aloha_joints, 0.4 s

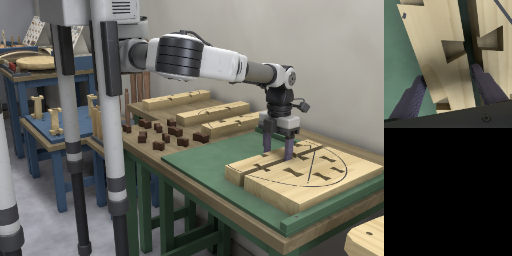R joints 104 98 -102 116 -91 77 12, 534 -335 49, -1 -5 -100, 0 -100 5, 67. Torso joints 635. Base. Camera -272 -1023 485, 56 76 -33, 81 -59 0
[1.819, 1.713, -1.780, 2.027, -1.580, 1.337, 0.202, 0.61, 0.635, 0.000, 0.000, 0.000]

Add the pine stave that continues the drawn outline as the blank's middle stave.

[1.793, 1.796, -1.809, 2.148, -1.760, 1.344, 0.389, 0.61, 0.635, 0.000, 0.000, 0.000]
